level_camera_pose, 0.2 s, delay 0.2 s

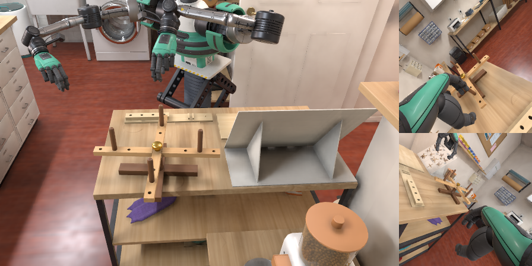R -503 604 1063, 23 94 -25, 63 -34 -70, 44, tips 15 17 125, 24 77 125, 6 77 125, -10 40 66, -21 39 59. L -122 512 1007, -1 100 -7, 18 7 98, 50, tips 15 -14 124, 24 -80 126, 6 -79 126, -10 -40 66, -21 -39 59. Base. Camera 757, 2 61 80, 100 -3 0
R374651516523594475563466430044t500500500i500500500m500500500r500500500l500500500 L470628502499600493518507598050t500500500i500500500m500500500r500500500l500500500 B500500500

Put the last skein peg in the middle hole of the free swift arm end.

L469625510499600494518506598050t500501500r500500499
